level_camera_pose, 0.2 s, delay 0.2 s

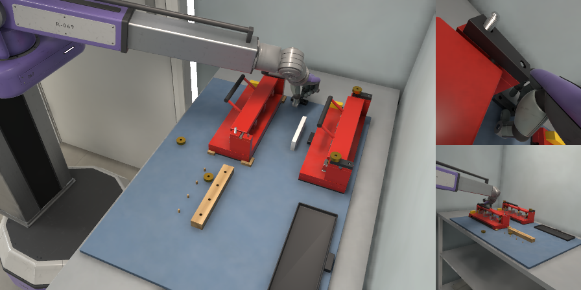R 271 803 1039, 13 99 -7, 51 0 86, 13, tips 17 25 104, 17 70 106, 7 36 87, -9 31 78, -18 32 70. Base. Camera 820, 0 69 72, 100 0 0
R568701510513599493551500586013t500500500i500500500m500500500r500500500l500500500 B500500500

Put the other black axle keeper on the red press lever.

R568703510513599493551500586013m499500500r500500499
